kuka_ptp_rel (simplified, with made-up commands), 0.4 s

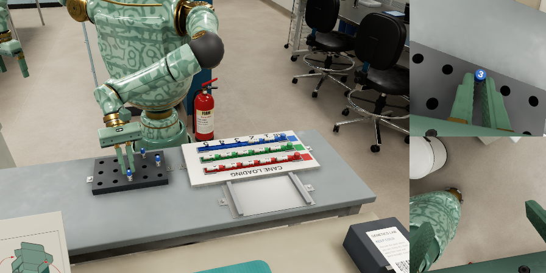R joints 14 124 -26 130 -91 64 -171, 320 -431 966, 0 0 -100, 0 -100 0, 110. L joints 103 32 -117 104 84 -104 -22, 565 247 895, 47 46 -75, 70 -72 -1, 11. Torso joints 291. Base. Camera 1077 692 1457, -75 -32 -57, -39 92 0

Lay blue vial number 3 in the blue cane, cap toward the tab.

L: PTP_REL {A1 4.68, A2 2.74, A3 2.71, A4 2.19, A5 6.51, A6 -1.21, A7 -0.56}
L: GRIP(0.0)
